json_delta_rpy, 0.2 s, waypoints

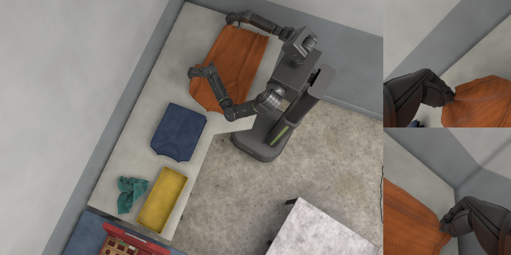R 608 -343 867, 17 -1 -99, 98 -3 17, 0, tips 12 31 105, 18 41 105, 5 44 106, -11 38 103, -24 40 92. L 602 154 915, 18 3 -98, -96 -20 -18, 0, tips 12 -34 105, 18 -43 106, 4 -42 106, -11 -38 102, -23 -40 92. Base. Camera 67 918 2825, 17 -22 -96, -85 -53 -3

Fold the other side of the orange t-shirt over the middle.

{"right": {"position": {"x": -11.6, "y": -1.7, "z": 8.2}, "rotation": {"roll": 0.1, "pitch": -3.0, "yaw": 0.0}, "thumb": {"thumb_x": 6.6, "thumb_y": 42.3, "thumb_z": -27.4}, "index": {"index_x": -3.0, "index_y": -24.3, "index_z": -14.1}, "middle": {"middle_x": -0.9, "middle_y": -13.3, "middle_z": -7.8}, "ring": {"ring_x": 0.1, "ring_y": 0.7, "ring_z": -0.9}, "little": {"little_x": 0.1, "little_y": 0.0, "little_z": 0.0}}, "left": {"position": {"x": -24.1, "y": -3.9, "z": 22.5}, "rotation": {"roll": 0.7, "pitch": -2.6, "yaw": -0.5}, "thumb": {"thumb_x": 7.4, "thumb_y": -41.7, "thumb_z": -28.2}, "index": {"index_x": -2.8, "index_y": 24.6, "index_z": -13.9}, "middle": {"middle_x": 0.4, "middle_y": 13.1, "middle_z": -7.9}, "ring": {"ring_x": 0.0, "ring_y": 0.1, "ring_z": 0.0}, "little": {"little_x": 0.1, "little_y": 0.0, "little_z": 0.0}}}
